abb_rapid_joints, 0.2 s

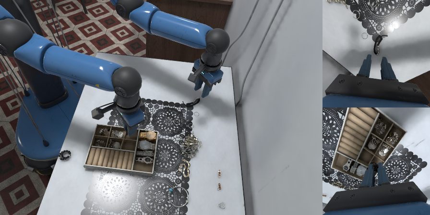R joints -30 44 48 0 -92 -55, 595 84 61, 0 -1 -100, -100 8 0, 15. L joints 18 36 61 0 -97 69, 618 387 57, 0 0 -100, -100 5 0, 30. Torso joints 602. Camera 944 -126 745, -42 41 -81, 63 77 6
T_ROB_R: MoveAbsJ [-30.3,43.7,48.5,-0.3,-92.2,-55.2], vmax, fine, tool0;
T_ROB_R: g_MoveTo 14.5;
T_ROB_L: MoveAbsJ [17.7,36.5,60.8,0.0,-97.4,69.2], vmax, fine, tool0;
T_ROB_L: g_MoveTo 29.8;
Set_torso [602.3];

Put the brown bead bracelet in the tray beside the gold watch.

T_ROB_R: MoveAbsJ [-30.3,43.6,48.7,-0.3,-92.3,-55.2], vmax, fine, tool0;
T_ROB_R: g_MoveTo 10.2;
